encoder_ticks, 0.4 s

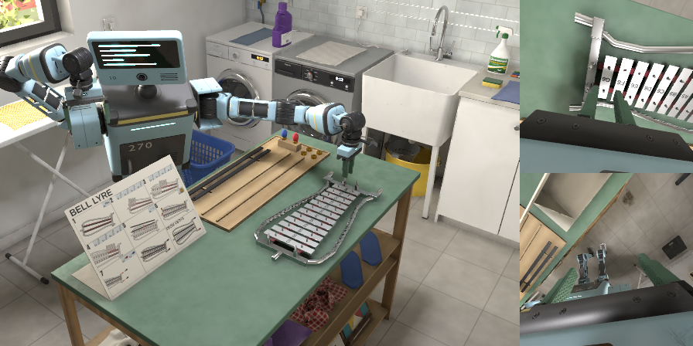R joints 14 140 55 102 -36 102 -131, 361 -238 385, 0 0 -100, 0 -100 0, 110. L joints 118 57 -68 39 -107 102 12, 548 647 108, 1 0 -100, 54 -84 0, 27. Torso joints 379. Base. Camera 2046 -290 1145, -80 31 -51, 36 93 0
2211,3636,2669,3204,1642,3209,558,110,3393,2697,1272,2489,833,3213,2186,27,379,0,0,2048

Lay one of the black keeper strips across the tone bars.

2211,3636,2669,3204,1642,3209,558,110,3404,2693,1270,2480,828,3221,2182,27,379,0,0,2048
